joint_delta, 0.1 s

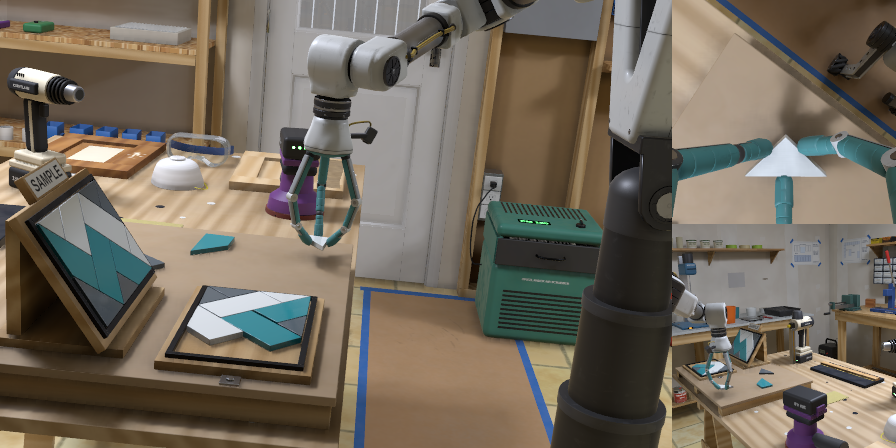R joints 49 72 -80 126 61 -74 -36, 408 -336 82, 1 -1 -100, -5 100 -1, 26, tips 0 -18 199, 17 10 199, -17 10 199. Torso joints 488. Base. Camera 450 1139 534, -4 -96 -28, -100 2 9

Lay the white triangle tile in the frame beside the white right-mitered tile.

R523432511505499427593485t500506499i492496498m509495498 B500500500
